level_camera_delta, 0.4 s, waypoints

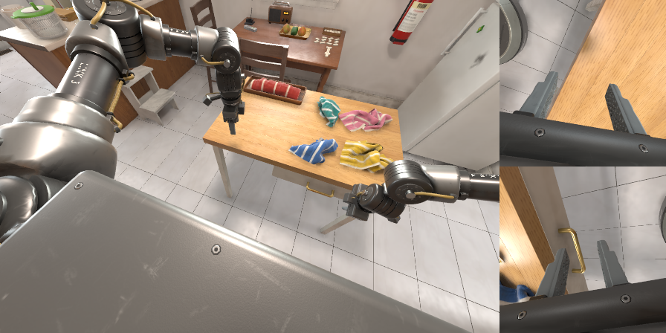R 375 615 227, 13 94 32, -35 35 -87, 36. L -63 490 514, 0 100 7, 14 -7 99, 60. Base. Camera 1490, 0 84 54, 100 0 0

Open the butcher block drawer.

R446562552528500489500 L500500500 B500500500
